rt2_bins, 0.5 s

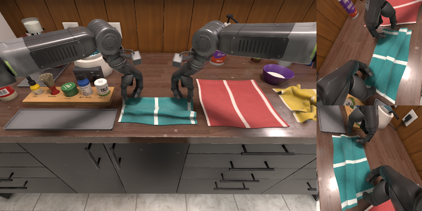R 541 -96 967, -23 -20 -95, 74 60 -31, 29, tips 15 25 124, 24 69 125, 6 69 125, -10 40 66, -21 39 59. L 546 102 969, -24 19 -95, -75 59 31, 29, tips 15 -25 124, 24 -69 125, 6 -69 125, -10 -40 66, -22 -39 60. Base. Head 0 39. Camera 125 0 1331, 72 0 -70, 0 -100 0

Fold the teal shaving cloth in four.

0 128 129 129 125 134 132 177 128 128 128 128 128 128 128 128 128 128 128 128 128 128 128 129 127 128 131 133 124 176 128 128 128 128 128 128 128 128 128 128 128 128 128 128 128 128 128 128 128 128
